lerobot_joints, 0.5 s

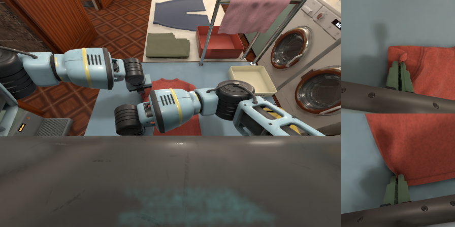R joints 91 -7 -96 99 67 -91 106, 294 119 814, 0 0 -100, 1 -100 0, 3. L joints 110 29 -110 95 62 -67 91, 563 153 819, 33 8 -94, 25 -97 1, 3. Torso joints 429. Base. Head 0 63. Camera 165 0 1318, 45 0 -89, 0 -100 0
{"right_j1.pos": 91.0, "right_j2.pos": -6.8, "right_j3.pos": -96.0, "right_j4.pos": 98.8, "right_j5.pos": 66.8, "right_j6.pos": -90.8, "right_j7.pos": 106.1, "right_grip.pos": 3, "left_j1.pos": 110.1, "left_j2.pos": 29.2, "left_j3.pos": -110.2, "left_j4.pos": 95.4, "left_j5.pos": 62.4, "left_j6.pos": -66.7, "left_j7.pos": 91.0, "left_grip.pos": 2, "t1.pos": 428.8, "forward.pos": 0.0, "left.pos": 0.0, "turn_left.pos": 0.0, "pan.pos": 0.0, "tilt.pos": 63.1}

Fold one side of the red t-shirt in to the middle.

{"right_j1.pos": 91.8, "right_j2.pos": -6.6, "right_j3.pos": -95.0, "right_j4.pos": 99.9, "right_j5.pos": 67.8, "right_j6.pos": -92.0, "right_j7.pos": 106.5, "right_grip.pos": 0, "left_j1.pos": 114.9, "left_j2.pos": 35.3, "left_j3.pos": -111.0, "left_j4.pos": 101.6, "left_j5.pos": 65.4, "left_j6.pos": -63.8, "left_j7.pos": 78.4, "left_grip.pos": 1, "t1.pos": 428.7, "forward.pos": -0.2, "left.pos": 0.0, "turn_left.pos": 0.0, "pan.pos": 0.0, "tilt.pos": 63.1}
